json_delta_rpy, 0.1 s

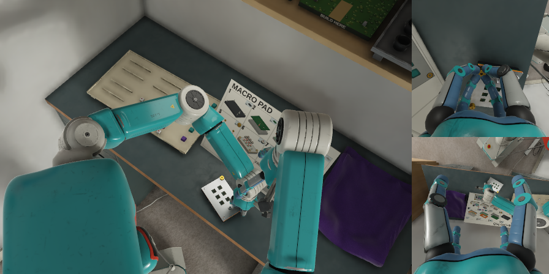R 419 35 559, 0 0 -100, -1 100 0, 126, tips 0 -73 123, 72 0 123, 0 72 123, -72 0 123. L 460 162 36, 0 2 -100, -27 -96 -2, 8, tips 0 13 123, 10 0 122, 0 -8 122, -11 0 123. Base. Camera 194 -184 1245, 15 46 -88, 97 -25 4

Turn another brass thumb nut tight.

{"left": {"position": {"x": 0.1, "y": 0.0, "z": 0.5}, "grip": 0.00, "thumb": {"thumb_x": 0.0, "thumb_y": 5.0, "thumb_z": 4.5}, "index": {"index_x": 5.5, "index_y": 0.5, "index_z": 6.0}, "middle": {"middle_x": -0.5, "middle_y": -5.5, "middle_z": 5.5}, "ring": {"ring_x": -5.9, "ring_y": 0.5, "ring_z": 6.4}}}
